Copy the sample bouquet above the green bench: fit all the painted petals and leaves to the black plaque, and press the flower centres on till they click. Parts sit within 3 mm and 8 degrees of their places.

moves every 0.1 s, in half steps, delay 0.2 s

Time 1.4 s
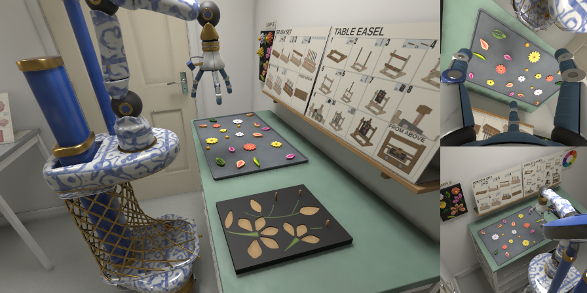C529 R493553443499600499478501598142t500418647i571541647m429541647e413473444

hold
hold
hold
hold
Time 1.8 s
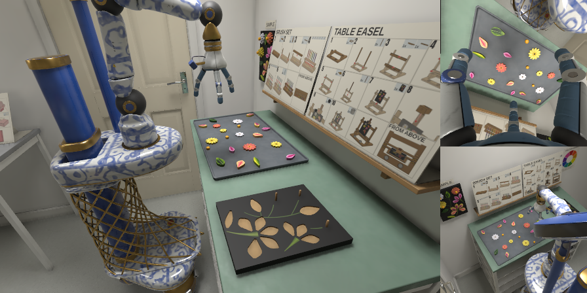C529 R494553445499600499481501598142t500418647i571541647m429541647e415473450

hold
R497492503500502500500t500502500i498499500m502499500
R495486510500504500500t500508500i493496500m507496500
R490488520500506500500t500512500i490494500m510494500
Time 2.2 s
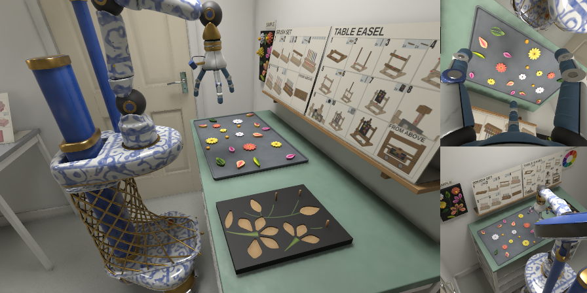C529 R494553445499600499481501598142t500418647i571541647m429541647e415473450

R485492529500510500500t500511500i491495500m509495500
R482494538500516500500t500508500i491495500m509495500
R478496546500518500500t500506500i491495500m509495500
R475498555502520499500t500505500i491495500m509495500
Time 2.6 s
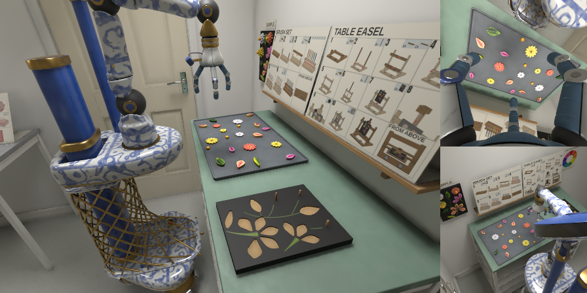C529 R492550450500600499488501599121t500432647i560534647m440534647e412473449

R471498561502522499500t500505500i491495500m509495500
R468500566501524502500t500507500i491495500m509495500
R467506569501526502500t500508500i491494500m509494500
R471526563503524501500t500508500i490494500m510494500
